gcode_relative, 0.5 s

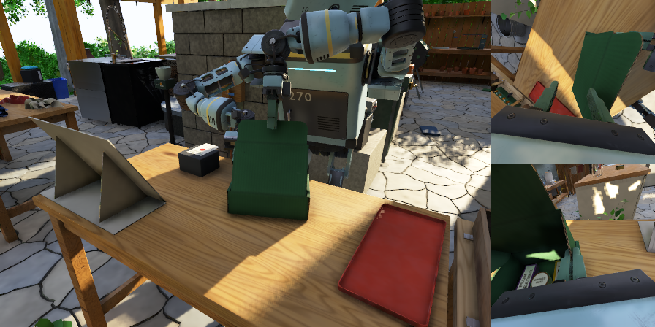R 509 -117 132, 89 31 -33, 34 -94 2, 2. L 523 6 271, 32 11 -94, -90 -28 -34, 56. Base. Camera 1245 310 511, -80 -43 -42, -47 88 -1

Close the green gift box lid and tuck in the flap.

T1 G91 G1 X0.0 Y0.0 Z0.0 A0.0 B0.0 C0.0 S0.0
T2 G91 G1 X-30.7 Y-10.5 Z-27.5 A-1.9 B6.2 C0.6 S56.0
